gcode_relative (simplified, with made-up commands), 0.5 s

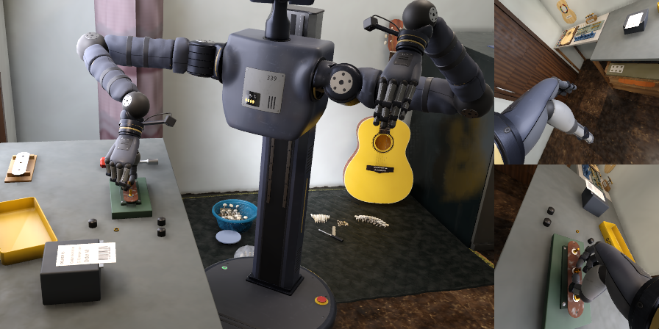R 469 -209 37, -1 0 -100, 96 28 -1, 6, tips 17 32 106, 18 62 108, 7 44 74, -10 41 66, -22 39 60. L 374 410 346, 0 0 -100, -100 0 0, 96, tips 15 12 123, 21 -106 124, 4 -106 125, -13 -107 122, -28 -104 102. Camera 1607 669 740, -83 -39 -40, -45 89 6

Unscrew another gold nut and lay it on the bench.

T1 G91 G1 X-0.8 Y-1.1 Z0.4 A0.2 B-0.4 C-57.1 S6.4
